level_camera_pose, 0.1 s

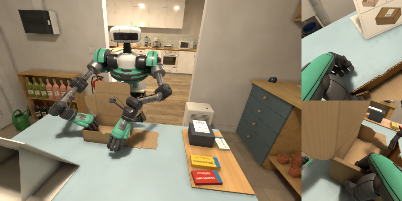R -328 513 691, 9 92 39, 100 -8 -5, 3, tips 20 41 122, 21 59 126, 4 58 123, -13 57 121, -27 56 109. L -165 490 542, -30 93 22, 25 -14 96, 61, tips 16 -7 125, 21 -83 126, 4 -83 125, -13 -84 122, -27 -86 109. Base. Camera 1341, 2 43 90, 100 -4 0
R418628423509592539600492495003t500500500i500500500m500500500r500500500l500500500 L459623386470593522525486596061t500500500i500500500m500500500r500500500l500500500 B500500500

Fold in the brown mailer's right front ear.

R418632423509591541600493493000t500528485i499478491m500494498r500497499l501499500 L458623384470593521525486596058t501497500l499501500
